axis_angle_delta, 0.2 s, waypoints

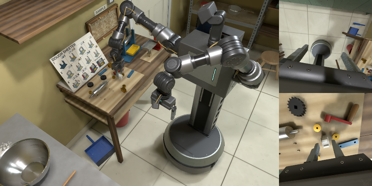R 275 -601 68, 0 0 -100, -99 -16 0, 41. L 528 7 328, 0 0 -100, 0 -100 0, 110. Base. Camera 1096 406 1213, -49 -48 -73, -66 75 -5

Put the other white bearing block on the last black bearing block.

right position: 0.0 0.1 -2.0; rotation: 0.04 0.01 1.00 0.5
left position: 0.0 0.0 0.0
base: 0.0 0.0 0.0
